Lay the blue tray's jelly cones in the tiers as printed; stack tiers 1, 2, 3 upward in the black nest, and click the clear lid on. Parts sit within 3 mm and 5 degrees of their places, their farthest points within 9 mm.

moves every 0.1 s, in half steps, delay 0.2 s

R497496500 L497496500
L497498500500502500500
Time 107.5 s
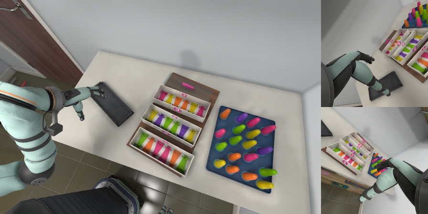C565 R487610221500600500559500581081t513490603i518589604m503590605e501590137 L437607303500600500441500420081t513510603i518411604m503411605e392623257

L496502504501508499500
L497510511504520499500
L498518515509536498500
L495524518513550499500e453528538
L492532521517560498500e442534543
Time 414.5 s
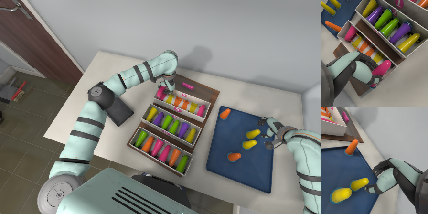C565 R601664295500600500511500599036t513515604i518564605m503564605e606645203 L493664352447581526429441538022t513478604i518444605m503442605e439615315

R497534497t501500500i499500500m500499500 L497542499502502499500
R497524497t500504500i499497500m500498500 L497546497
R497510499t500499500i500501500 L497538497
R497502499t500504500i500497500m500498500 L497530497
Rt500501500i500499500m500499500 L499518498
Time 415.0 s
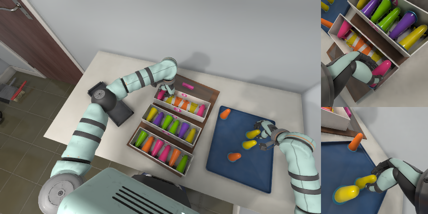C565 R601672295500600499511501599027t513520604i517559605m504559605e604651202 L493675353448581527429441539022t513478604i518444605m503442605e439622314

Rt500503500i500498500 L497508497
Rt500499500m500501500 L497502497
hold
Li500505499
hold
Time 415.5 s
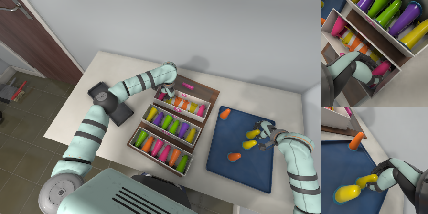C565 R601673295500600500511500599024t513521604i518558605m504558605e604651202 L493679353448581528429441539023t513479604i518444604m503443605e439624314

hold
Lt499505500i500497500m500496500
Lt499508500i499497499m500497499
Lt499509500m500497499
Lt499506500i499497500m500497500
Lt499500500i500495501
Lt500497500i501497501
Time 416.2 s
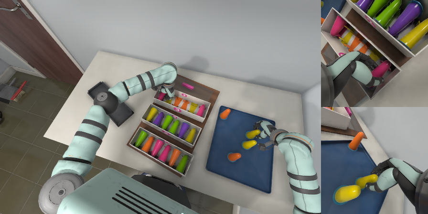C565 R601673295500600499511501599025t513520604i518558605m504558605e604651202 L493680353448581527429441539033t511486604i517442604m503440604e439624314

Li501498501
hold
L497498499
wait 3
R499498498t500504500i500496500m500495500
hold
R497498499t500504500i500496500m500495500
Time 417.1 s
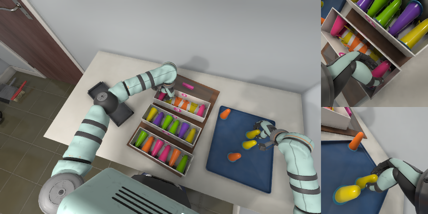C565 R601673295500600500511501599025t513520604i518558605m504558605e604651202 L493679353448581527429441539034t511484604i518438605m503438605e439624314

Rt500499500i500501500m500494500
Rt500502500i500499500m500499500
Rt500507498i500496499m500498499
Rt501511497i500494498
hold
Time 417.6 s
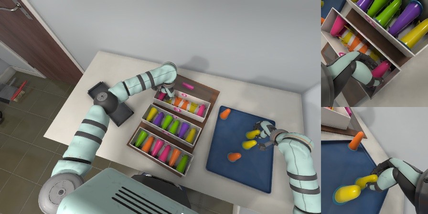C565 R601673295500600500511501599019t513522604i518554605m503553606e604651202 L493679353448581527429441539034t511484604i518438605m503438605e439624314

Rt501508498m500497499
Rm500497498
hold
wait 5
R497490497 L502490495
R495480498 L507478492
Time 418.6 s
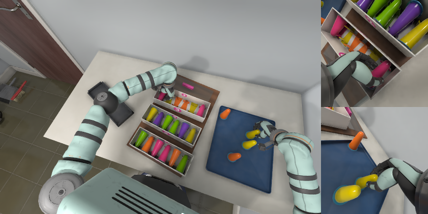C565 R601673295500600499511501599018t513524604i518554605m503554605e604651202 L493679353448581527429441539034t511484604i518438605m503438605e439624314

R488468503497500503500 L510458489
R479462507494500507500 L515442484501502497500
R463458515491500513500 L518436476503504492500
R448460522486500517500 L519440465506506489500
R439462526483500521500 L525452449507510481500
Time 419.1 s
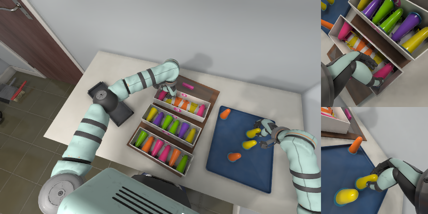C565 R598667297496600496511504599018t513524604i518554605m503554605e606645207 L497670350449581528429442539034t511484604i518438605m503438605e439618314

R434466528482500524500e494482567 L528466436509514476500
R429468528483500525500 L531476428510516473500
R429468528483500525500 L534482425511516471500
R432470529483500525500 L534484425511516471500
R432470529483500525500 L534486425511516471500
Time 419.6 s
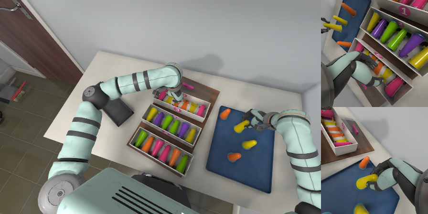C565 R580658304475595480508522597018t513524604i518554605m503554605e605638224 L506660335470586541423453543034t511484604i518438605m503438605e430616316

R432470529484500523500 L535484424511516471500
R430470530484500523500 L535484424511518471500
R429470528483500525500e467492562 L534484425511518471500
R431472528483500525500e463496559 L534486425511516471500
R431472528483500525500e464492556 L534486425511516471500
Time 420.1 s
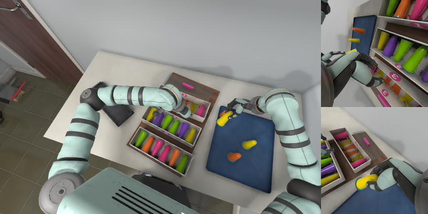C565 R561650312454582465501540592018t513524604i518554605m503554605e599633241 L517656315502585553420470551034t511484604i518438605m503438605e428622316

R433472527482502524500e463490553 L533486428511518471500
R439474526485502520500 L531488435510516473500
R446478521489500518500 L525488444510512478500
R462484513492500515500 L516492459506508484500
R479488507495502509500 L511494475504506489500
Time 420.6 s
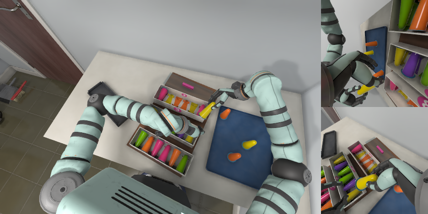C565 R543643319438563453491553584018t513524604i518554605m503554605e589630254 L527653296531575559422485561034t511484604i518438605m503438605e432630314

R488494503 L506496489502504495500
R495496498
R498496496500500500500 L498498496
hold
hold
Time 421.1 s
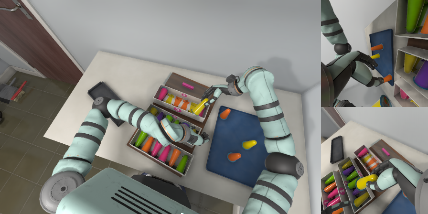C565 R538641321434558452488555582018t513524604i518554605m503554605e588630255 L530652292538571559424488563034t511484604i518438605m503438605e434633313

hold
R497498488501498497500 L497488503503498501500t501502500i500498500m500497500
R493498475503498492500 L499478512504494500500
R489496457505498487500 L501468522507490501500
R486496447505496482500 L504464531510488502500
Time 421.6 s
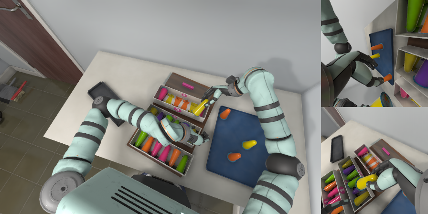C565 R538642319436560452489555583018t513524604i518554605m503554605e589630254 L530650293537570561422487562037t512485604i518436605m503436605e434631314

R489496452504496485500 L507474534510488502500
R493496466502498490500 L508488532507492501500
R495496480502498495500 L505496524
L501500513502498499500
L500500504
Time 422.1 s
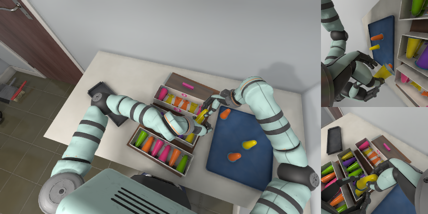C565 R536642308445569453493553585018t513524604i518554605m503554605e594628248 L532645302531566568418482554038t512486604i518436605m503435605e436625314

hold
hold
L497498499t501497500i500503500m500502500
Lt501495500i500505500m500508500
Li500505500m500510500
L499498498t500496500i500505500m500504500
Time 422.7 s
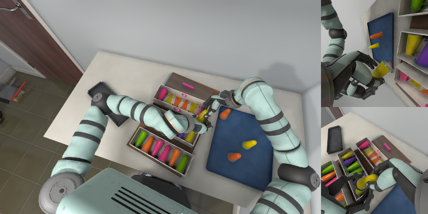C565 R536642308445569453493553585018t513524604i518554605m503554605e594628248 L532646303530566569418482554034t513484604i518438605m503437605e435626314

Lt500497500i500505500m500504500
Lt500497500m500499500
Rt501506499i500496499m500498499 Lt500499500i500501500
Rt500502500i500499500m500499500 L497496499t500495499i500503499m500501500
R498496496t500499500i500501500m500501500 L497494499t501490498i499506498m500503499
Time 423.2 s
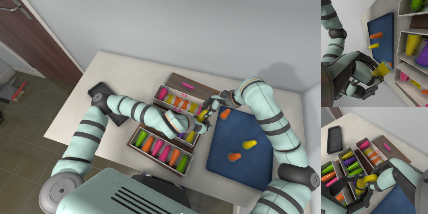C565 R536642308445569453493553585018t513524604i518554605m503554605e594628248 L532646303530566569418482554026t513481604i518443606m503442605e436626314

Rt500499500i500502500 Lt501489498i499508498m500504499
Rt500498500i500502500m500502500 Lt501489498i499509498m500505499
R497496499t500498500i500502500m500503500 Li500509498
Rt500494500i500506500m500507500 Lt500489497
R501492502t500493500i500507500m500508500 Lt500488497i500509498
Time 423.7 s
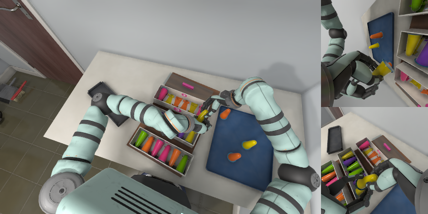C565 R536642308445569453493553585023t513521604i518557605m503556605e594628248 L532646303530566569418482554022t513479604i517444605m503444605e435626314

R506488504m500507500
R514482511501500497500 L496498500498500501500
R523478516503498497500 L494500505496498502500
R530486517508496494500t500499500e493498510 L486504517492496506500
R534500517515492489500 L477508531485494509500
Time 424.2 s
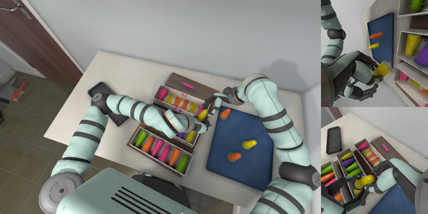C565 R540639311446570453493552585037t513515604i518564605m503565605e594625249 L531646304530567568417482554022t513479604i518444606m503444605e435626314

R535514514519490484500i499501500 L469510543480490514500
R536522512522490481500 L463514553477488517500
R537526509524488480500 L461516558475488518500
R537530509524486480500 L461518558474488516500
R539532508526488479500 L461518558474488516500
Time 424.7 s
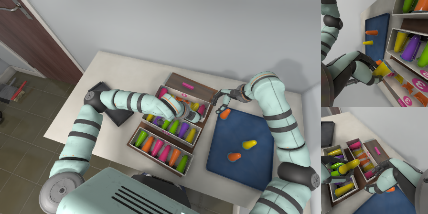C565 R551644316461584463491537592038t513514604i517565605m503565605e595630248 L523651316514582555415481550022t513479604i518444606m503444605e428623315

R539532508526488479500 L460518561473486519500
R539532508525488477500e496544486 L460518561473486519500
R537532509523488478500 L462518560475488518500
R537530509524486480500 L460518561475488518500
R537530509524486480500 L461518558475488518500
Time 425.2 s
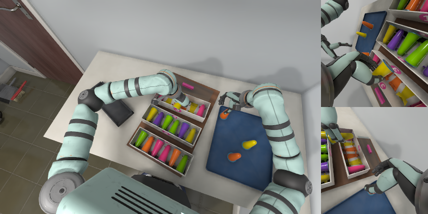C565 R563654319483597480485517597038t513514604i517565605m503565605e595640242 L512657332494594533413478545022t512479604i518444606m503444605e425621316

R534528506522490481500 L464518552477488517500
R529524504519492484500 L470514545481490516500
R519516502513494490500 L479508530487492510500
R512508501508496494500 L485504516494496505500
R504502498505498496500 L492500506
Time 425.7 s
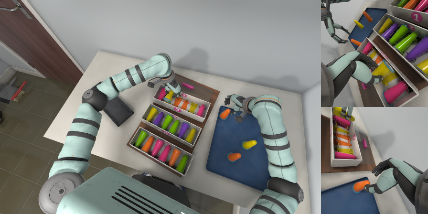C565 R572662322498600498477502597038t513514604i517565605m503565605e595649237 L503662345478597512412475541022t512479604i518444606m503444605e430620316

R499498498
L497496499500500500500
Lt502488497
hold
hold
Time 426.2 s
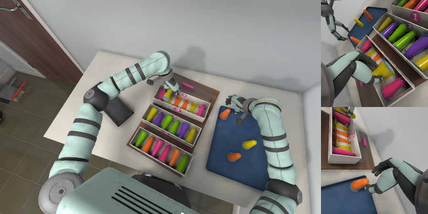C565 R573662322500600500476500597038t513514604i517565605m503565605e595650236 L502663346477597510412474541022t512479604i518444606m503444605e431620315

R497506499t500505500i500496500m500496500 L499504498500498500500
R497516499 L499514498498496501500
R499528498i500496500m500496500 L499532498
R499536498t500503500i500496500m500496500 L499546498499498503500
R499534498t500503500i500499500m500499500 L499548498
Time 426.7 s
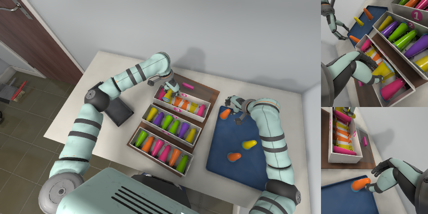C565 R573666322500600500476500597030t513518604i517561605m503561605e594652235 L502667346476597509412474540022t513479604i518444606m503444605e431623315

R499524498t500501500i500499500m500499500 L499544498498498501500
R497512497t500502500i500499500 L498530496
Rt500506499i500496500m500497500e491510504 L498518496
R497498499t500501500i501500500m501500500
Rt500499500i501500500m500499500 L497500499
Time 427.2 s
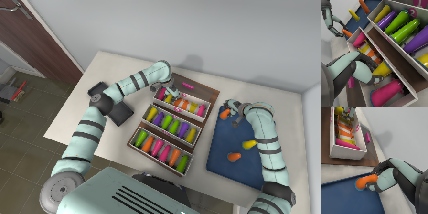C565 R573673322500600500476500597024t513522604i517558605m503559605e592656234 L502678346475596508412474539022t513479604i518444606m503444605e433629314

R499496498i500501500
R499496498
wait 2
Lt498508500i500497500m500497499
Lt498509500i499497500
Lt498510500
Li499497499m500495500
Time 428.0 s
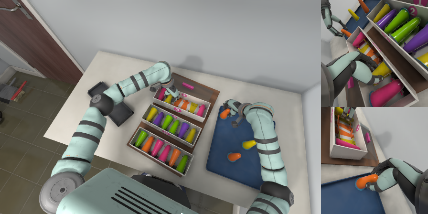C565 R573673322500600500476500597025t513521604i517558605m503558605e592656234 L502678346475596508412474539026t513482604i518443606m503443605e433629314

Lt500501500i500496500m500495501
Lt500498500i501496500
Lt500497500
hold
Lt500498500
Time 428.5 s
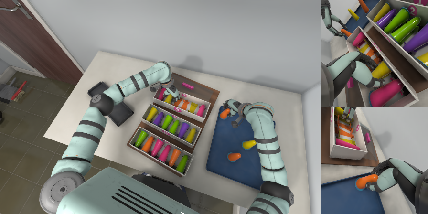C565 R573673322500600500476500597025t513521604i517558605m503558605e592656234 L502678346475596508412474539037t511487604i518437605m503437605e433629314

Lt500499500
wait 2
Rt500505500i500496500m500496500
R499498498
Ri500496500m500496500
Rt499500500i500501500m501500500
Rt500505499i500498500m500499500
Rt500509498i500495499m500497499
R497498499t501512496i500493498
R497500499
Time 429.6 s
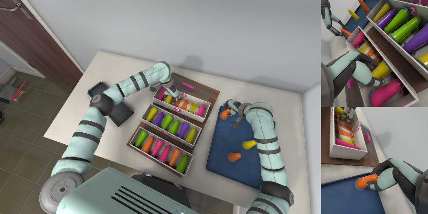C565 R573673322500600500476500597018t513525604i518555605m503555605e592656234 L502678346475596508412474539036t512486604i518437605m503437605e433629314

Rt501512497i500492498m501495498
hold
hold
Ri499493498
hold
hold
hold
Ri500494498
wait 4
R498492496 L501488497
R498482496 L503476497
R498460492503500503500 L506454495
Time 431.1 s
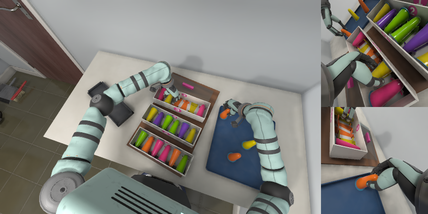C565 R573673322500600500476500597017t513525604i518554605m504555605e592656234 L502678346475596508412474539036t512486604i518437605m503437605e433628314

R498442486508500507500 L509434491499500498500
R497428475512498512500 L518426487496494495500
R500418467514500516500 L529430487492488493500
R500416462516500519500e519488474 L544440482489484490500
R499416461519500522500e515494471 L554450475487480486500
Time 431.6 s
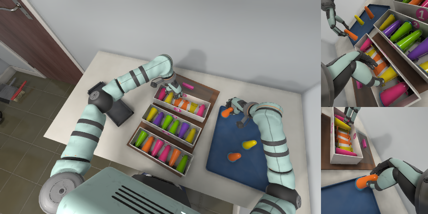C565 R573660319494600507476492597017t513525604i518554605m504555605e597651230 L506664345477597505410477537036t512486604i518437605m503437605e435620315

R499414459521500521500e516494468 L560456472484476485500
R499414456521500521500e515494471 L562460471483474483500
R499416456519498522500e510496473 L563464473483472482500
R498416457519498522500e508494479 L564464472483474482500
R499414459519500522500e507496481 L564462471483474482500
